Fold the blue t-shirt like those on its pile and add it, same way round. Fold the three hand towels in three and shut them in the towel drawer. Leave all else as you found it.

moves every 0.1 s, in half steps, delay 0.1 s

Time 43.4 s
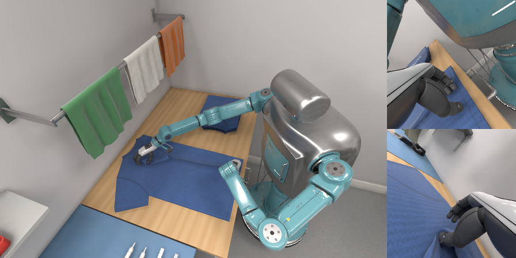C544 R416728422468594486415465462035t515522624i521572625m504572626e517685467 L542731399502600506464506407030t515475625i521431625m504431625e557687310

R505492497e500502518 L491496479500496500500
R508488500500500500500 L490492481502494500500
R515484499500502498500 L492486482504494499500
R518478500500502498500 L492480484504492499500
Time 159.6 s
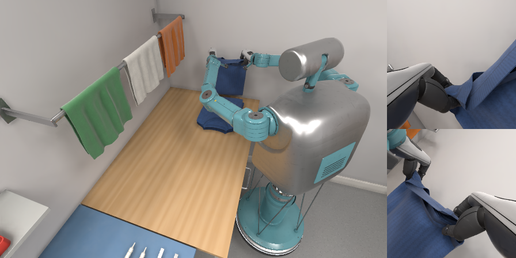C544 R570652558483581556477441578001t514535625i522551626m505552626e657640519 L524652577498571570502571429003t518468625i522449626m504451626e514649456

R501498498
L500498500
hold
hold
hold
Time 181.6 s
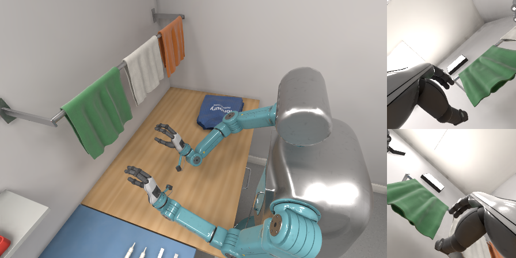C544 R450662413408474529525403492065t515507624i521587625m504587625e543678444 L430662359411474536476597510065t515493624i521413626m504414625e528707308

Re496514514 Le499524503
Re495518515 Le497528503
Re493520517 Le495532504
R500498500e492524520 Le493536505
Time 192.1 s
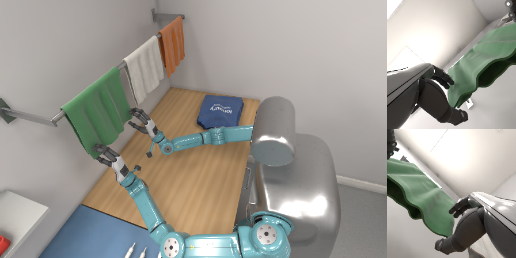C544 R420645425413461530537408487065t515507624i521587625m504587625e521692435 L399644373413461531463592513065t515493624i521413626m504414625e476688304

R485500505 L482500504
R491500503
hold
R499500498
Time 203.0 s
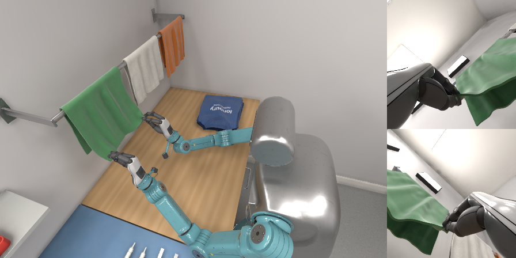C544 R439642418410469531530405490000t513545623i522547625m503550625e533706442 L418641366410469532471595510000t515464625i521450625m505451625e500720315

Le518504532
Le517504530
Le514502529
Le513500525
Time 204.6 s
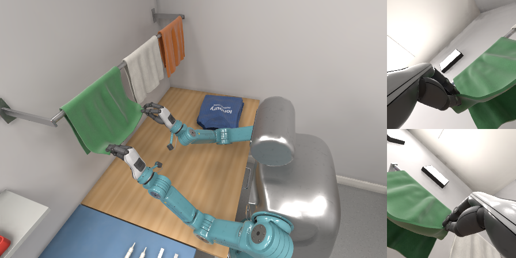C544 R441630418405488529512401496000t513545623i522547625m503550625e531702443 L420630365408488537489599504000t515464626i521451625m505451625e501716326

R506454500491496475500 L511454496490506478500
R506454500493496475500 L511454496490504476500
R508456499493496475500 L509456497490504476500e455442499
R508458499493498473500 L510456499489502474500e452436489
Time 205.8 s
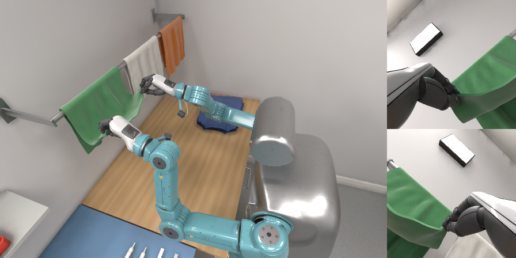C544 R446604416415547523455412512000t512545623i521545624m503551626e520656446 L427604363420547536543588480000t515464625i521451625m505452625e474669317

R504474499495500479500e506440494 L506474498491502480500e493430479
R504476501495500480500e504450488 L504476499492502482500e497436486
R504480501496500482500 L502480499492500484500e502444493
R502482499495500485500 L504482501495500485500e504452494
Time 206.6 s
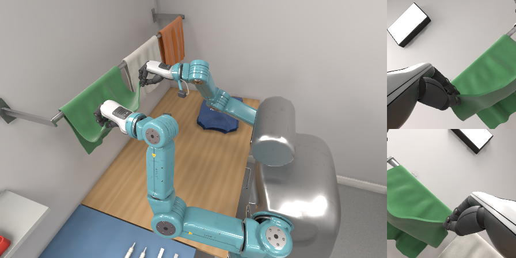C544 R448596416428567519436425517000t513548623i521543623m503552626e522640441 L429596362433567531561574472000t515464625i521451625m505452625e474649312

R500500500500500500500
L502498499
hold
hold
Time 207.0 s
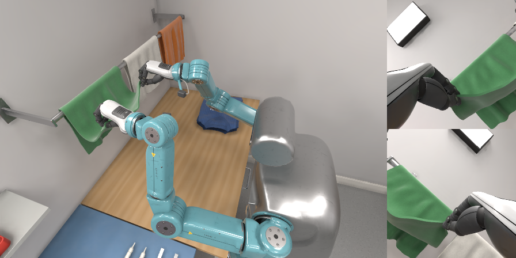C544 R448596416428567519436426517000t513548623i521543623m503552626e522640441 L429596362433567531561574472000t515464625i521451625m505452625e474649312

hold
hold
hold
hold
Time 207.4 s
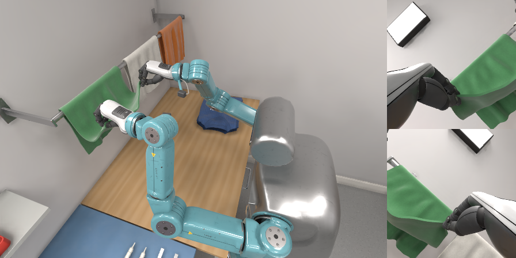C544 R448597416428567519436425517000t513548623i521543623m503552626e522640441 L429596362433567531561574472000t515464625i521451625m505452625e474649312

hold
R505500502499500498500 L502500495499500498500
R512500504499500496500e510488509 L507500491499500496500i496527485e499492485
R515498505499500496500e513484514 L511498488499500496500e499486479
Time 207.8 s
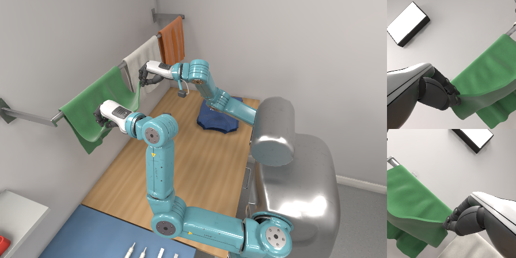C544 R448597416428567519435426517000t513548623i521543623m503552626e522640441 L429597362433568530561574472000t515464625i521451625m505452625e474649312

R513498506501500496500e511486513 L509498488499500496500e500488481
R508500504501500496500e506492506 L504500494e500492487
Le501494496
R500500500
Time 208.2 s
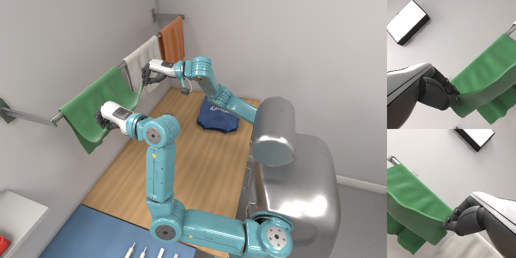C544 R451596417430569519433428517000t513548623i521543623m503552626e524637444 L431596360434569530563572471000t515464625i521451625m505452625e474646308

hold
hold
hold
B494501500
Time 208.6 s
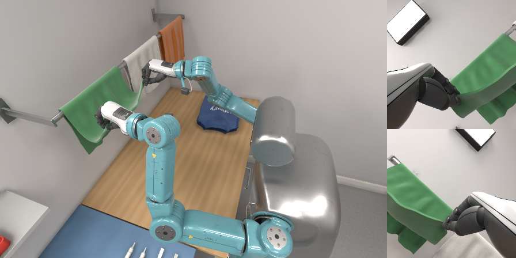C544 R451597417431570519433428517000t513548623i521543623m503552626e524637444 L431596360435569530563572471000t515464625i521451625m505452625e474646308

B483503500
B470505500
B459506500
B450508500
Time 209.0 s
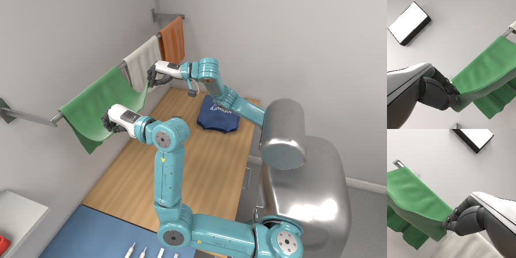C544 R461597411431570519433428517000t513548623i521543623m503552626e535637438 L441596354435569530563572471000t515464625i521451625m505452625e485646303

B444509500
B441509501
B440509501
B442509500
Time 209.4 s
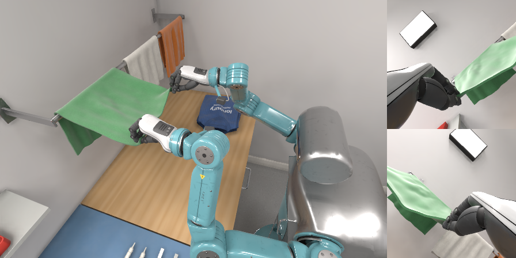C544 R485596398430569519433428517000t513548623i521543623m503552626e558637425 L465596341434569530563572471000t515464625i521451625m505452625e508646290

B446509500
B454507500
B464506500
B476504500
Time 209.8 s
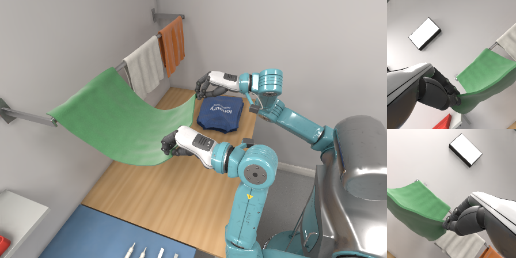C544 R504596388430569519433428517000t513548623i521543623m503552626e577637415 L484596331434569530563572471000t515464625i521451625m505452625e527646280

B488502500
hold
hold
hold
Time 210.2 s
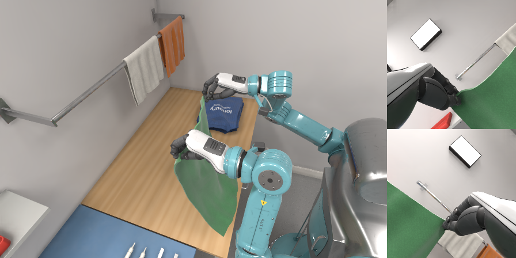C544 R506597387431570519433428517000t513548623i521543623m503552626e579637414 L486597330435569530563572471000t515464625i521451625m505452625e529646278

hold
hold
hold
hold
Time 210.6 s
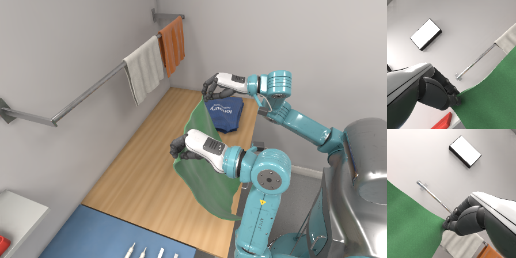C544 R506596387431569519433428517000t513548623i521543623m503552626e579637414 L486596330434569530563572471000t515464625i521451625m505452625e529646278

hold
hold
hold
hold
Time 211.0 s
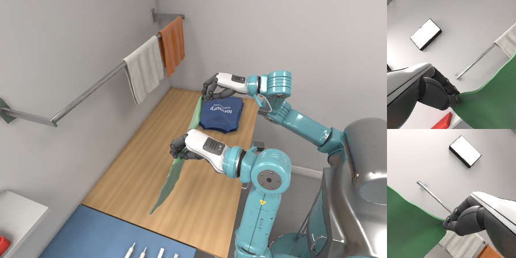C544 R506597387431569519433428517000t513548623i521543623m503552626e579637414 L486596330434569530563572471000t515464625i521451625m505452625e529646278

hold
hold
hold
hold
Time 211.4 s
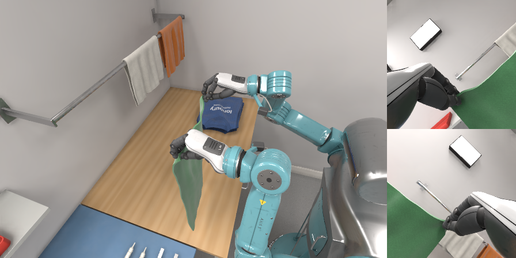C544 R506597387431569519433428517000t513548623i521543623m503552626e579637414 L486596330434569530563572471000t515464625i521451625m505452625e529646278

hold
hold
hold
hold
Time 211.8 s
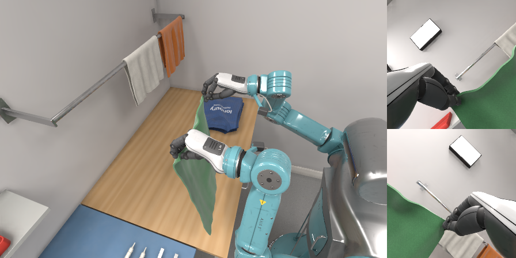C544 R506597387431569519433428517000t513548623i521543623m503552626e579637414 L486596330434569530563572471000t515464625i521451625m505452625e529646278

hold
hold
hold
hold
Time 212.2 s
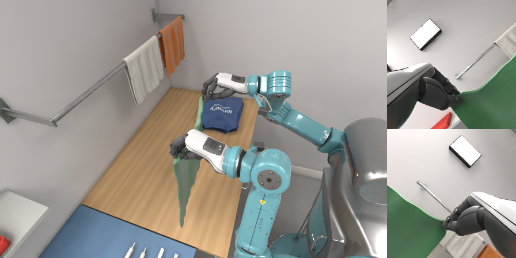C544 R506597387431569519433428517000t513548623i521543623m503552626e579637414 L486596330434569530563572471000t515464625i521451625m505452625e529646278

hold
hold
hold
hold
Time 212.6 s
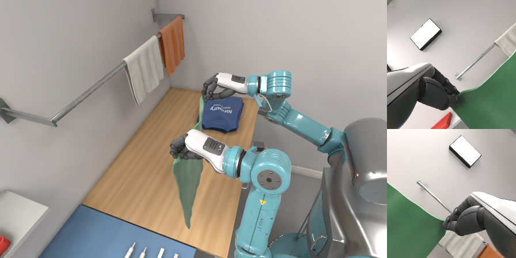C544 R506597387431569519433428517000t513548623i521543623m503552626e579637414 L486596330434569530563572471000t515464625i521451625m505452625e529646278

hold
hold
hold
hold
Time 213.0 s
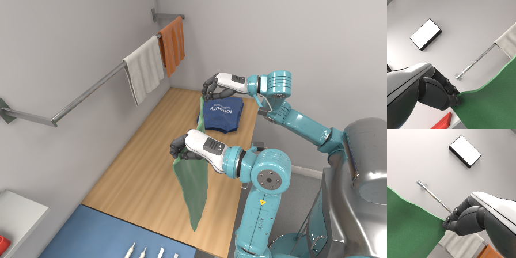C544 R506597387431569519433428517000t513548623i521543623m503552626e579637414 L486596330434569530563572471000t515464625i521451625m505452625e529646278

hold
hold
hold
hold
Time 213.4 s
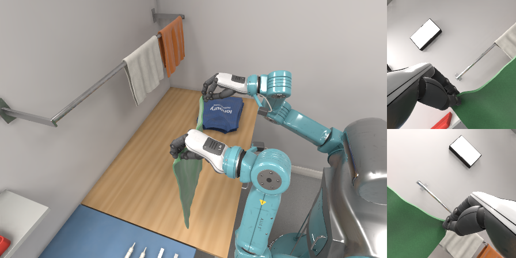C544 R506597387431569519433428517000t513548623i521543623m503552626e579637414 L486596330434569530563572471000t515464625i521451625m505452625e529646278

hold
hold
hold
hold
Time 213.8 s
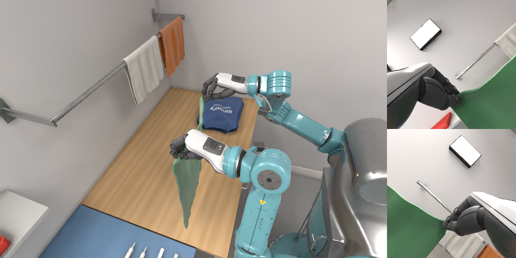C544 R506597387431569519433428517000t513548623i521543623m503552626e579637414 L486596330434569530563572471000t515464625i521451625m505452625e529646278

hold
hold
hold
hold
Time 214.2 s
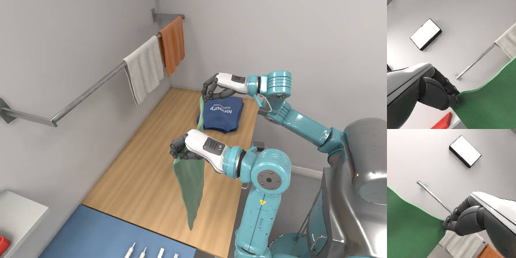C544 R506597387431569519433428517000t513548623i521543623m503552626e579637414 L486596330434569530563572471000t515464625i521451625m505452625e529646278

hold
hold
hold
hold
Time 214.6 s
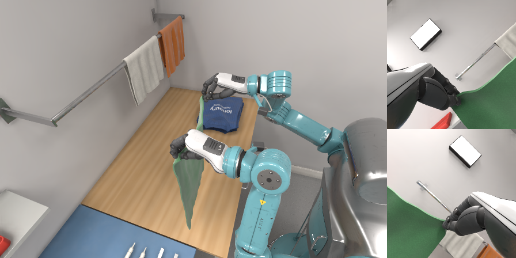C544 R506597387431569519433428517000t513548623i521543623m503552626e579637414 L486596330434569530563572471000t515464625i521451625m505452625e529646278

hold
hold
hold
hold
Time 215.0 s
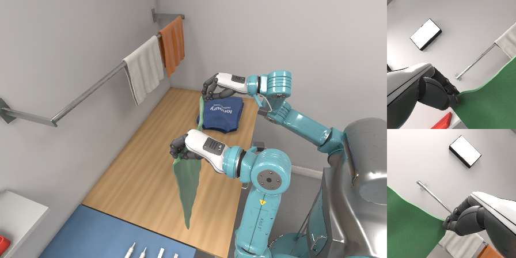C544 R506597387431569519433428517000t513548623i521543623m503552626e579637414 L486596330434569530563572471000t515464625i521451625m505452625e529646278

hold
hold
hold
hold
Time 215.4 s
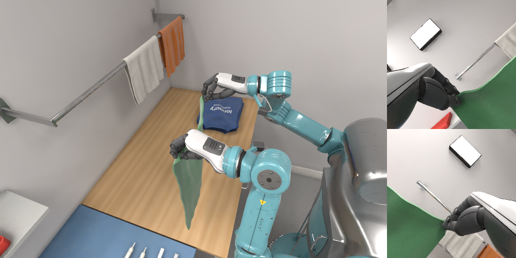C544 R506597387431569519433428517000t513548623i521543623m503552626e579637414 L486596330434569530563572471000t515464625i521451625m505452625e529646278

hold
hold
hold
hold
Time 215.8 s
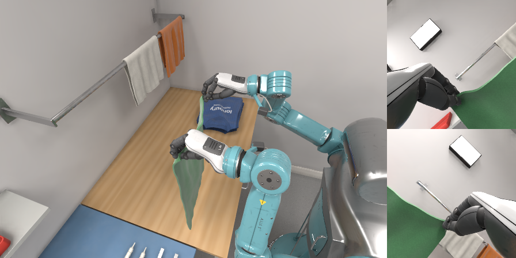C544 R506597387431569519433428517000t513548623i521543623m503552626e579637414 L486596330434569530563572471000t515464625i521451625m505452625e529646278

hold
hold
hold
hold
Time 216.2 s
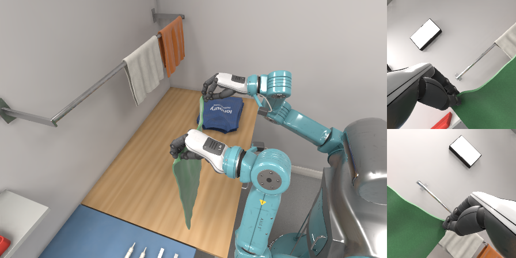C544 R506597387431569519433428517000t513548623i521543623m503552626e579637414 L486596330434569530563572471000t515464625i521451625m505452625e529646278

hold
hold
hold
hold
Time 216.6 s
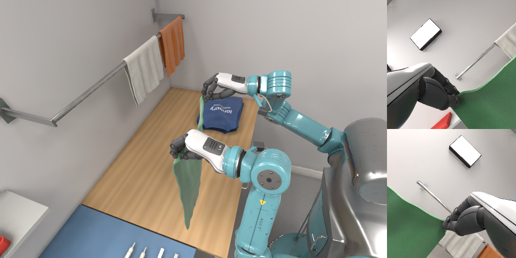C544 R506597387431569519433428517000t513548623i521543623m503552626e579637414 L486596330434569530563572471000t515464625i521451625m505452625e529646278

hold
hold
hold
hold
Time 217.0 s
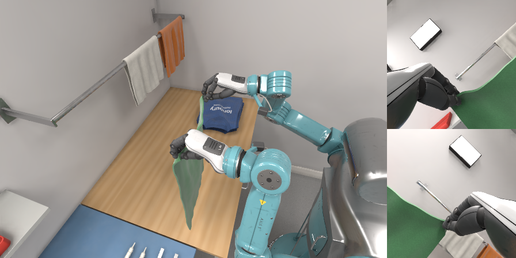C544 R506597387431569519433428517000t513548623i521543623m503552626e579637414 L486596330434569530563572471000t515464625i521451625m505452625e529646278

hold
hold
hold
hold
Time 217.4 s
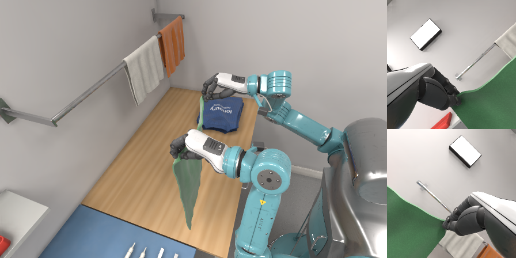C544 R506597387431569519433428517000t513548623i521543623m503552626e579637414 L486596330434569530563572471000t515464625i521451625m505452625e529646278

hold
hold
hold
hold
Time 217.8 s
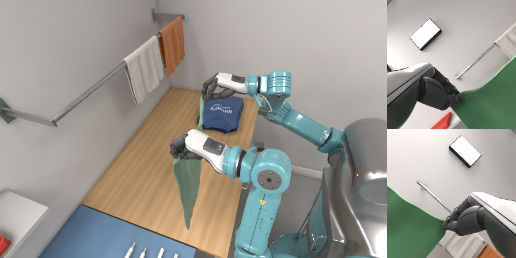C544 R506597387431569519433428517000t513548623i521543623m503552626e579637414 L486596330434569530563572471000t515464625i521451625m505452625e529646278

hold
hold
hold
hold
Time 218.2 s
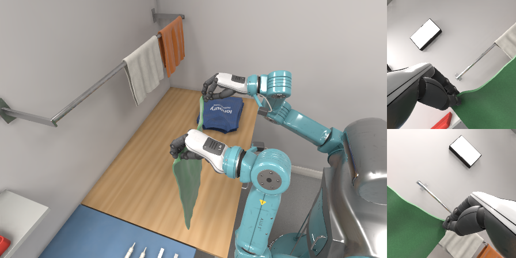C544 R506597387431569519433428517000t513548623i521543623m503552626e579637414 L486596330434569530563572471000t515464625i521451625m505452625e529646278

hold
hold
hold
E500511
E500534
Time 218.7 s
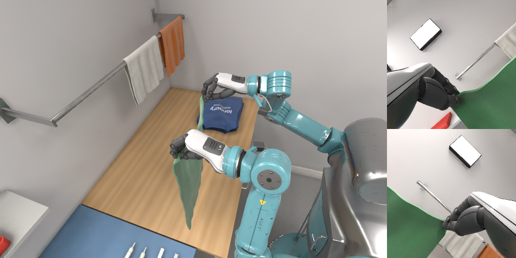C544 R506597387431569519433428517000t513548623i521543623m503552626e579637414 L486596330434569530563572471000t515464625i521451625m505452625e529646278

E500561
E500576
E500570
E500546
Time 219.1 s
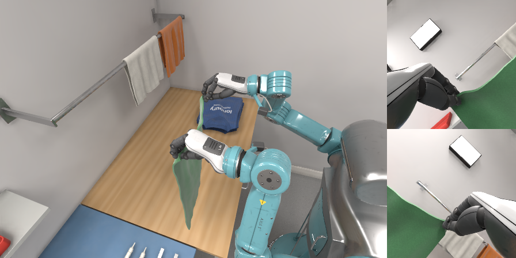C544 R506597387431569519433428517000t513548623i521543623m503552626e579637414 L486596330434569530563572471000t515464625i521451625m505452625e529646278

hold
hold
hold
hold
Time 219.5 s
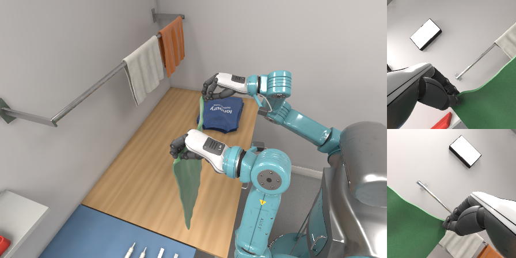C544 R506597387431569519433428517000t513548623i521543623m503552626e579637414 L486596330434569530563572471000t515464625i521451625m505452625e529646278

hold
hold
R492500503 L492500503
R484500508 L483500506
R478502510501500502500 L478500510501500502500
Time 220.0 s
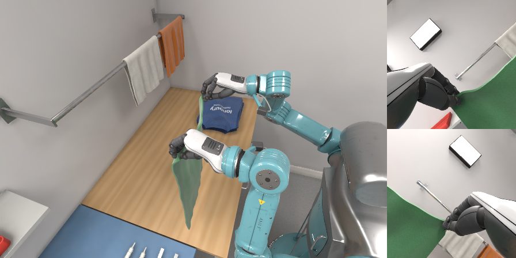C544 R504596388431570519433428517000t513548623i521543623m503552626e579637414 L484596330435569530563572471000t515464625i521451625m505452625e530646279

R478502510 L476502510
R476502510 L476502510501500502500
R472502510501500502500 L472502512
R470502512 L470504512501500502500
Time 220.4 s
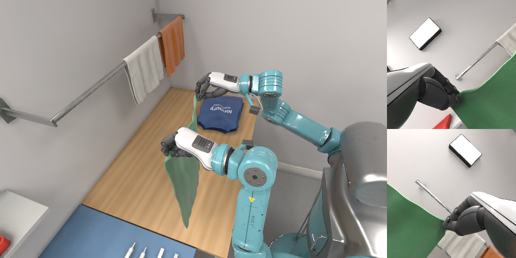C544 R499597390430569519434427517000t512548623i521543623m503552626e578638413 L479597333434569530562573472000t515464625i521451625m505452625e530647280

R469504513501500502500 L469504513
R469504513499500504500 L469504513501500502500e501498496
R467506514 L467504514501500504500e499492485
R467506514 L466506512
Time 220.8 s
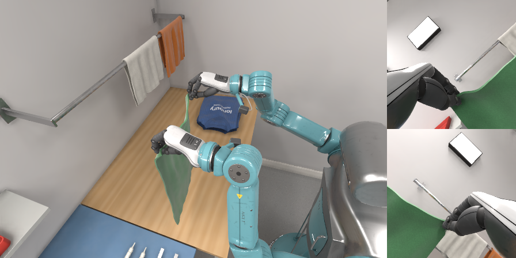C544 R492598393429567519435426517000t512548623i521543623m503552626e577639412 L472598336433567530561574472000t515464625i521451625m505452625e530646279

R465508514501498504500 L464508512
R465508514 L465508514503500503500
R465510514 L467510514
R466508512501500504500 L466512512501500504500
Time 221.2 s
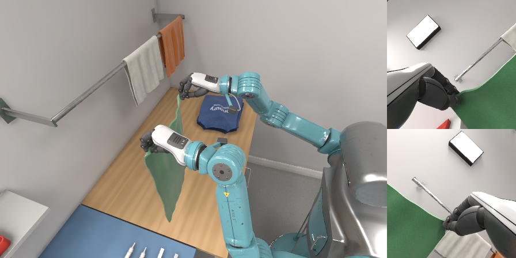C544 R484600396428566519436425516000t512548623i521543623m503552626e576640410 L464600339432566531560575473000t515464625i521451625m505452625e530646281

R467510514 L466510512
R469512513 L467510514
R468512511499500503500 L469510513501500502500
R470510510499500504500 L470512510501500504500
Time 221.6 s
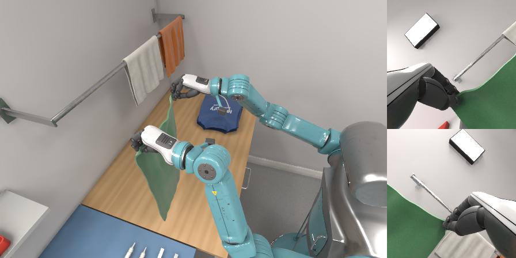C544 R477602399426565519437424516000t512548623i521543623m503552627e575640408 L457602342431565531559576473000t515464625i521451625m505452625e530646283

R472512510501500504500 L470514510
R474516509 L472516510501502504500
R474518509501500502500 L475518509
R475520509501500504500 L477520508503500501500
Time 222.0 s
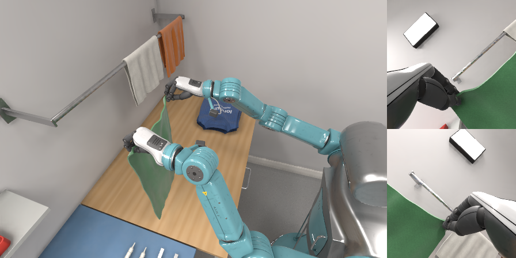C544 R471605401425564519438423516000t512548623i521543623m503552627e574641406 L451605344430563532557577473000t515464625i521451625m505452625e530647284

R479520507 L480520509
R482520508 L481518507501500502500
R483518506501500502500 L482516504501500504500
R486516503 L484516503
